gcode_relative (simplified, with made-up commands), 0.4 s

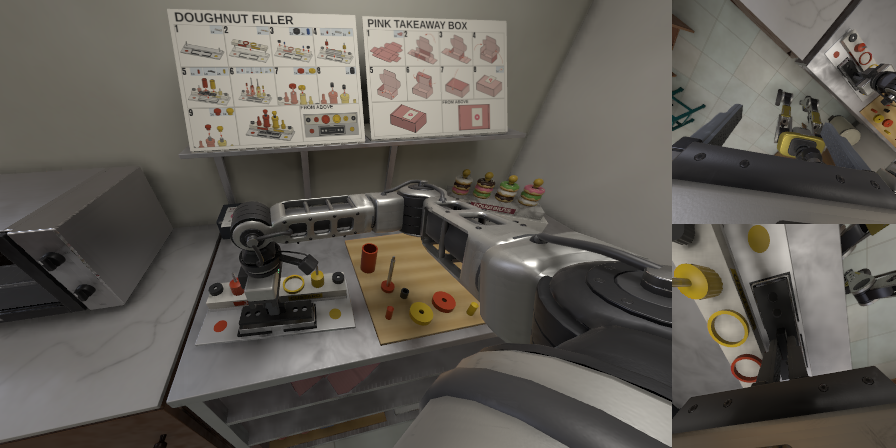R 412 -122 69, 0 0 -100, -85 52 0, 11. L 330 200 468, 0 0 -100, 0 -100 0, 110. Base. Head -38 36. Camera 109 -53 486, 64 -49 -59, -61 -79 0

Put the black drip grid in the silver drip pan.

T1 G91 G1 X-0.6 Y-0.7 Z-3.6 A0.0 B0.0 C0.0 S0.0
